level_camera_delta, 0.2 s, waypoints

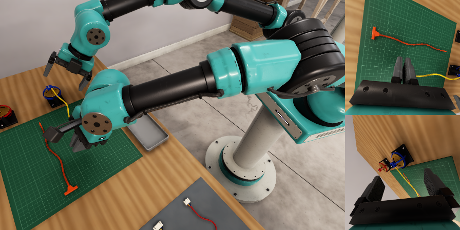R -324 405 496, -59 77 -25, 76 63 13, 94. L -217 439 271, -52 83 -20, -63 -22 75, 6. Camera 1351, 5 75 66, 100 -6 0

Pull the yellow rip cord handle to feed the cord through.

L498500501500500500494
